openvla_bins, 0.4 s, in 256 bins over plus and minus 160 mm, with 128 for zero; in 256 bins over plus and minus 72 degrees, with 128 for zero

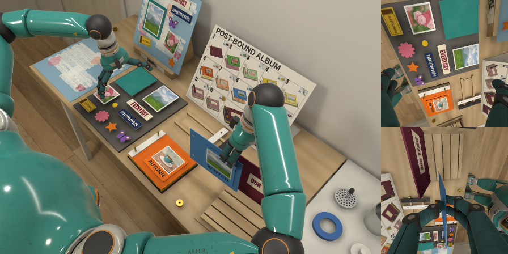R 109 82 868, -21 59 78, -65 51 -56, 0, tips 0 -6 144, 12 6 146, -12 6 146. L -220 -152 1122, 18 57 80, 86 -49 16, 126, tips 0 94 133, 12 -93 134, -12 -93 134. Base. Camera 963, 1 -62 -79

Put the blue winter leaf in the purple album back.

92 102 143 121 122 146 0 128 128 128 128 128 128 128 128 128 149 148 100 131 139 131 255 128 128 128 128 128 128 128 128 128 128 128 128
